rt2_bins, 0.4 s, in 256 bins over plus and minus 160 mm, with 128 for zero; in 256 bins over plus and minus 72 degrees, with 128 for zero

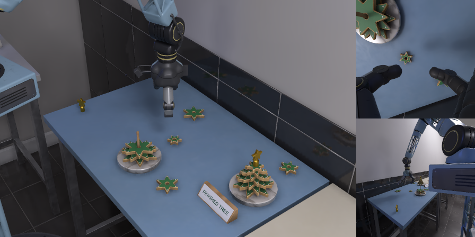R 526 -279 115, -1 0 -100, 72 70 -1, 53, tips 0 -39 161, 30 123 158, 0 37 163, -30 120 162. Camera -444 -1141 971, 63 53 -57, 64 -77 -1

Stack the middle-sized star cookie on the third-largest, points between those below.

0 198 134 97 129 127 153 167 128 128 128 128 128 128 128 128 128 128 129 127
